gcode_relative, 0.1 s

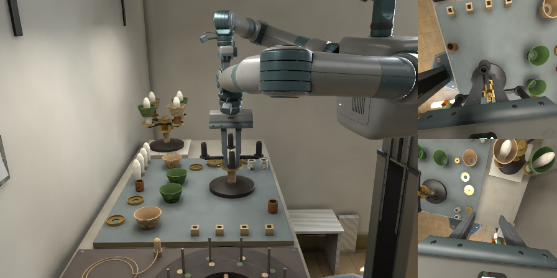R 461 -371 293, 0 1 -100, -11 -99 -1, 70. L 527 12 130, 0 0 -100, 98 -20 0, 26. Base. Camera 760 1056 564, -15 -94 -31, -99 16 -3

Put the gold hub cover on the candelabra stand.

T1 G91 G1 X3.9 Y6.0 Z-10.9 A0.0 B0.0 C0.0 S81.6
T2 G91 G1 X0.4 Y0.5 Z12.4
